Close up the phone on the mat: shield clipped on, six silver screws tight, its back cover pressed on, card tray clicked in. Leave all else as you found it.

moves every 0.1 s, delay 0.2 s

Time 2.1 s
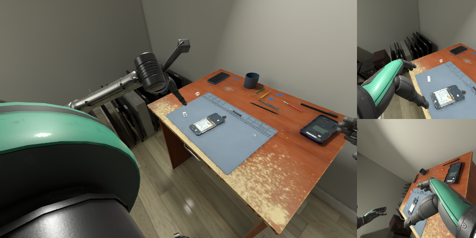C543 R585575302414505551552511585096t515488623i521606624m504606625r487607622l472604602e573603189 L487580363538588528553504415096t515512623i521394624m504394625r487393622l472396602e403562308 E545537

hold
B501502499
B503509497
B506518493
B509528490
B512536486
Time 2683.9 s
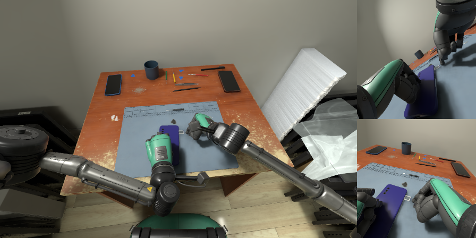C552 R510616325453588508503492600000t521544580i517547624m506543574r490540566l478539560e600583245 L489616312490580559514560421000t521456580i517451625m506456574r490460567l478461560e418566281 E500544

R495500501
R495500501
R494500500i500499500
R494500500
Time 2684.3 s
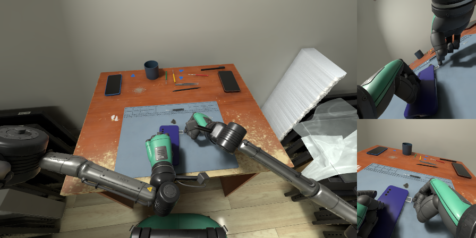C552 R509616325453588508504492600000t521544580i517549624m506543574r490540566l478539560e599584245 L489616312490580559514560421000t521456580i517451625m506456574r490460567l478461560e418567281 E500544

R495500501i500498500
R495500501i500499500
R496500501
hold
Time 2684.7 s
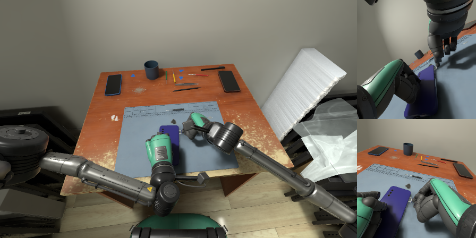C552 R506616325453588508503492600000t521544580i517547624m506543574r490540566l478539560e597585246 L489616312490580559514560421000t521456580i517451625m506456574r490460567l478461560e418567281 E500544

R499500501
hold
hold
hold
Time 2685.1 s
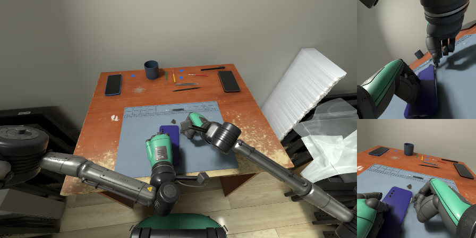C552 R505616325453588508503492600000t521544580i517548624m506543574r490540566l478539560e596585246 L490616312490580559514560421000t521456580i517451625m506456574r490460567l478461560e418567281 E500544

hold
hold
hold
R500501501
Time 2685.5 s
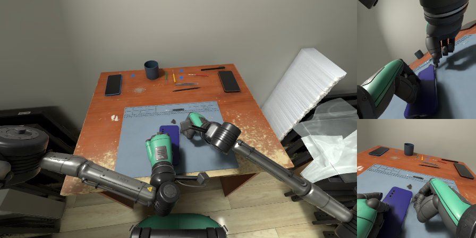C552 R505616325453588508504492600000t521544580i517548624m506543574r490540566l478539560e596585246 L489616312490580559514560421000t521456580i517451625m506456574r490460567l478461560e418567281 E500544

hold
Li500501499
R500500501
Li500501499
Li500500499
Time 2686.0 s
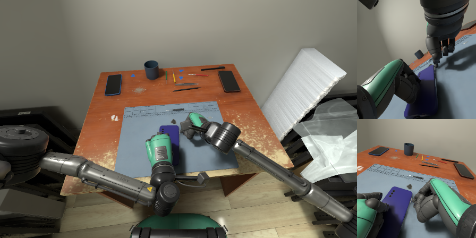C552 R505616325453588508504492600000t521544580i517548624m506543574r490540566l478539560e596585246 L489616312490580559514560421000t521456580i517451625m506456574r490460567l478461560e418567281 E500544

R499500501
R498500501
R497501501 Li500499500
R497501501
R496500501
R496500500
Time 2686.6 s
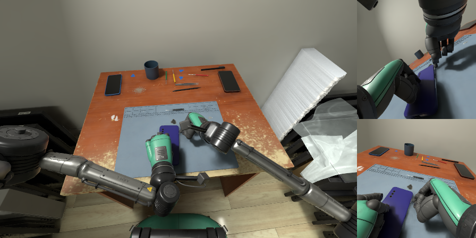C552 R505616326453588509504492600000t521544580i517547624m506543574r490540566l478539560e595586247 L489616312490580559514559421000t521456580i517451625m506456574r490460567l478461560e418567281 E500544

R496500500
Li500499500
hold
hold
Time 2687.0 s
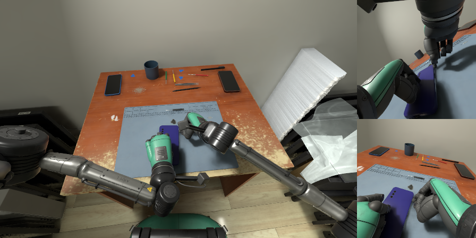C552 R504616326453588509504492600000t521544580i517548624m506543574r490540566l478539560e594586247 L489616312490580559514559421000t521456580i517450625m506456574r490460567l478461560e417567281 E500544

R496501500
Li499499500
R495501500
hold
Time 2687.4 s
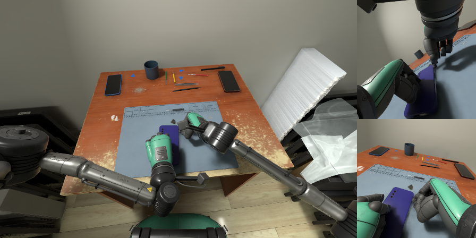C552 R504616326453588509504492600000t521544580i517547624m506543574r490540566l478539560e594586247 L489616312490580559514559421000t521456580i517450625m506456574r490460567l478461560e417567281 E500544

hold
R495500500
Ri500501500
R497500500
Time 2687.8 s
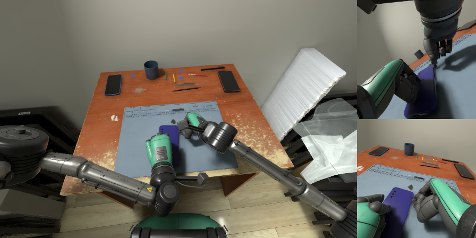C552 R504616326453588509504492600000t521544580i517547624m506543574r490540566l478539560e594586247 L489616312490580559514559421000t521456580i517449625m506456574r490460567l478461560e417567281 E500544

R499500500i500499500
R502500500i500500501
R506498500i500498500
R514492501i500499500
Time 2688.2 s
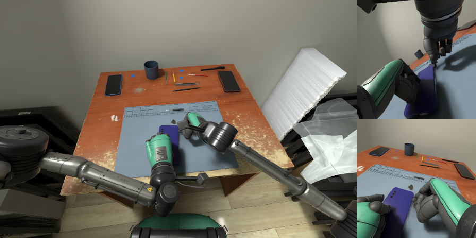C552 R504616325453588509504492600000t521544580i517548625m506543574r490540566l478539560e595586247 L489616312490580559514559421000t521456580i517449625m506456574r490460567l478461560e417567281 E500544

R519485501
R520483501i500501500e520485500
R517485500
R510491501
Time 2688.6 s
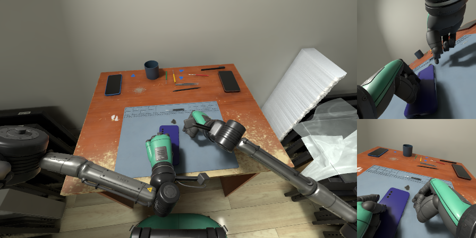C552 R511611325453588509504492600000t521544580i517546624m506543574r490540566l478539560e601582246 L490616312490580559514559421000t521456580i517449625m506456574r490460567l478461560e418567281 E500544

Ri500502501
R500500501i500502501
hold
hold
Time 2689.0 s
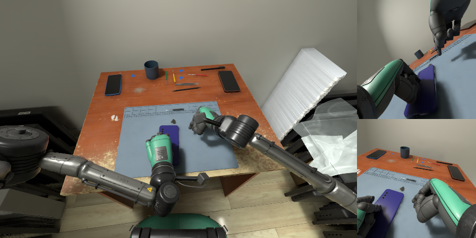C552 R513608325453588508503492600000t521544580i518546624m506543574r490540566l478539560e603580246 L489616312490580559514559421000t521456580i517449625m506456574r490460567l478461560e418567281 E500544

R495505501 L499507501
R490511501 L499508501
R484516501 L499509501i500499500
R482518501 L498510502
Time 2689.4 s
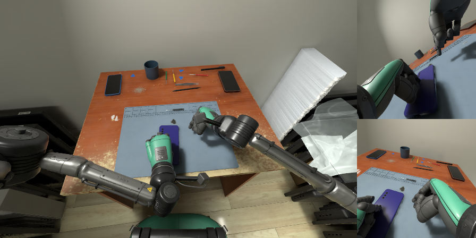C552 R512610325453588508503492600000t521544580i518547624m506543574r490540566l478539560e602581246 L490616312490580559514560421000t521456580i517449625m506456574r490460567l478461560e418567281 E500544

R485514501 L498511502
R489509501 L498512502
R492504501 L498513502
R494502502
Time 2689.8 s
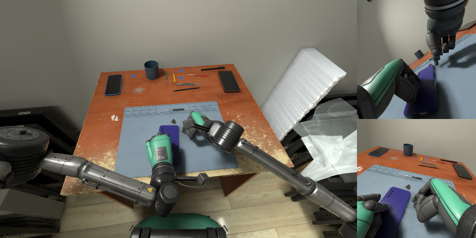C552 R506616325453588508503492600000t521544580i518547624m506543574r490540566l478539560e596585247 L490616312491580559514560421000t521456580i516448626m506456574r490460567l478461560e418567281 E500544

R495501502 Li500502499
R495501502
R494500501i499501500
R492500501 Li500503499
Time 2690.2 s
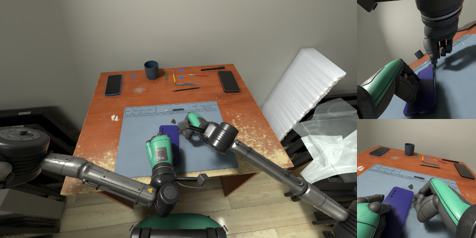C552 R504616326453588509504492600000t521544580i518547624m506543574r490540566l478539560e595586247 L490616312491580559514560421000t521456580i516447626m506456574r490460567l478461560e418567281 E500544

R492501501i499502501 Li500504499
R492500501
Li501505498
Ri499503501
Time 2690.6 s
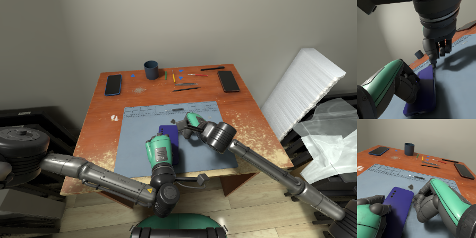C552 R503616326454588509504492600000t521544580i517546624m506543574r490540566l478539560e593586248 L489616312490580559514560421000t521456580i516446626m506456574r490460567l478461560e417567281 E500544

R492501501i500501500 Li501506498
Li501509497
Li502510497
Ri499504501 L498512504i502511496
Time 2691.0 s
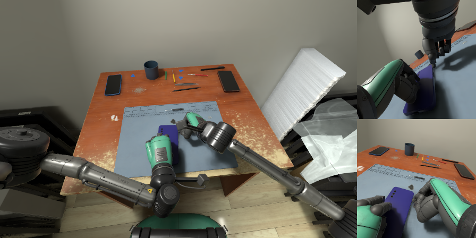C552 R503616326454588509504492600000t521544580i517547624m506543574r490540566l478539560e593587248 L489617312490580560514560422000t521456580i516444626m506456574r490460567l478461560e417567281 E500544

R493501500i499505502 Li502512496
R495501500 Li502512496
R498500501 L498511503i502513496
R502500502i500499500 L498508503i502514495
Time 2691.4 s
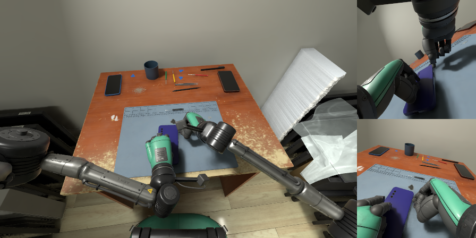C552 R503616326454588509504492600000t521544580i517548625m506543574r490540566l478539560e593586248 L489616312490579560514561422000t521456580i516445626m506456574r490460567l478461560e417567281 E500544

R506499502i500499500 L498503503i502515495
R511496501 L498498502i502514495
R516489501 L498493501i502513495
R522481500 L498489500i502513495
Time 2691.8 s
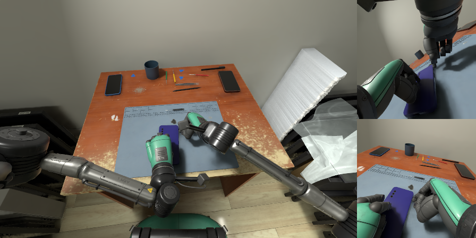C552 R505615326453588508504492600000t521544580i517548625m506543574r490540566l478539560e596585246 L489616313490580559514560421000t521456580i517450625m506456574r490460567l478461560e417567281 E500544

R527474499e526479499 L491483499i502510496e490488502
R530468498e530474498 L480477499i500498501
R532463498e531470497 L469474500i499497501
R533461497500500500500 L463472500i500497501
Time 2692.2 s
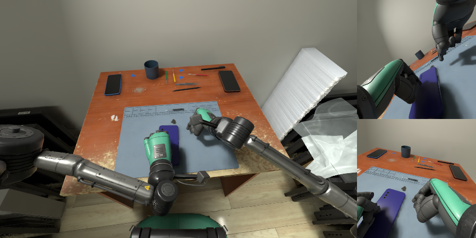C552 R514607325453588509504492600000t521544580i517547624m506543574r490540566l478539560e606577245 L487610312490581558514559420000t521457581i518459622m506456574r490460567l478461560e413562281 E500544

R530465497 L460471500i500498501
R524473498 L460470500
R515483499 L469478501e468475479
R507492500 L484489501i499498501
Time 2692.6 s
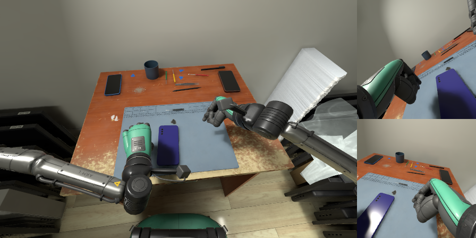C552 R527593324453588509504492600000t521544580i517547624m506543574r490540566l478539560e616566243 L472599312490581558514558420000t521457580i518456623m506456574r490460567l478461560e396551273 E500544

R501498500i500501500 Li499498501
hold
Li500498501
Ri500502501
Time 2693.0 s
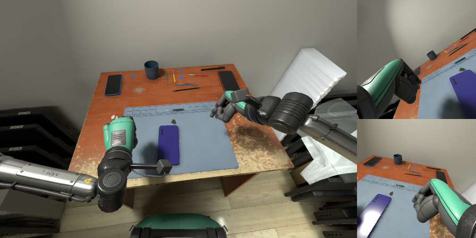C552 R530590324453588509504492600000t521544580i518546624m506543574r490540566l478539560e618564242 L466595313490581558514559420000t521456580i517454624m506456574r490460567l478461560e392548271 E500544

Ri500502501
hold
hold
Rt500501502i499504501m500500501
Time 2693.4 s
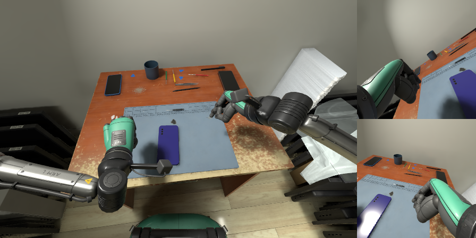C552 R529590324453588509504492600000t521544580i518547624m506543574r490540566l478539560e618564242 L466595313490581558514559420000t521456580i518453624m506456574r490460567l478461560e392548271 E500544

Rt499498518i498518504m500501511r500499505l500500501
Rt497481538i500535504m499510531r499501525l501498514
Rt495458540i502547500m498538546r498527550l499510538
Rt495448524i504542496m498559537r498555549l495543546
Ri502528495m499552518r498563528l493562528
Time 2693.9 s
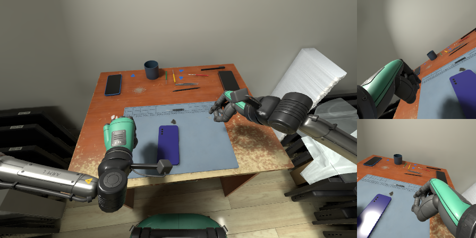C552 R529590324453588509504492600024t518527617i517578629m505554607r489542594l478536578e618564242 L466595313490581558514559420000t521456580i518453624m506456574r490460567l478461560e392548271 E500544

Ri503514496r500537506l496553504
Rt500494498r500519498l499523495
Rt500497499l500510495
Ri500503499m500501500
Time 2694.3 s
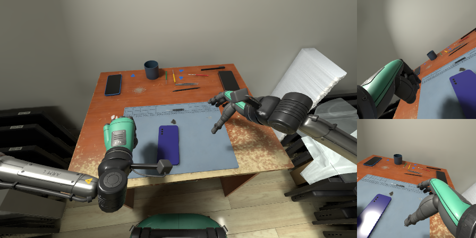C552 R529590324453588508504492600096t515490624i521603625m504605625r488602623l472600605e618564242 L466595313490581558514559420000t521456580i518453624m506456574r490460567l478461560e392548271 E500544

hold
hold
Lt500499504i499494502m500500502
Lt499504523i498478505m499498516r500502507l501501502
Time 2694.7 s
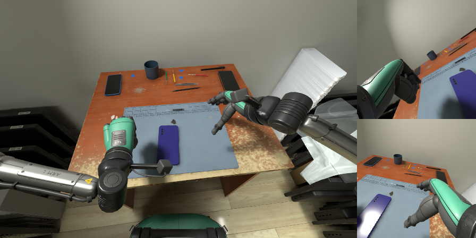C552 R529590324453588509504492600096t515488623i521604625m504606625r488607622l472604602e618564242 L466595313490581558514559420000t521456580i518453624m506456574r490460567l478461560e392548271 E500544

Lt496524540i500459503m498484537r499495532l501502520
Lt495548537i502451498m498451546r498471551l498485542
Lt495551520i503466497m499442533r497442546l494449544
Lt498533504i504477495m500460512r497444523l494438523
